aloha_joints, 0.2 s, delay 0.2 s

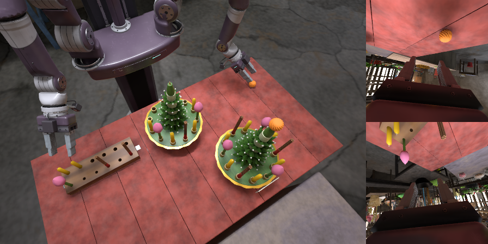R joints 32 2 32 132 -1 -33 0, 390 -391 1070, 63 -38 -68, 52 85 0, 52. L joints 53 36 49 102 -18 -59 -3, 360 492 901, 66 44 -62, -55 83 0, 56. Torso joints 782. Base. Camera 766 -149 1662, -40 23 -89, 50 86 0
[0.929, 0.628, 0.858, 1.777, -0.314, -1.023, -0.047, 0.59, 0.554, 0.037, 0.558, 2.302, -0.009, -0.584, 0.006, 0.55, 0.782, 0.000, 0.000, 0.000]

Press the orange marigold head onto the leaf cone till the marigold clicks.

[0.897, 0.834, 0.788, 1.551, -0.068, -0.862, -0.014, 0.59, 0.554, 0.038, 0.558, 2.302, -0.007, -0.585, 0.005, 0.55, 0.782, 0.000, 0.000, 0.000]
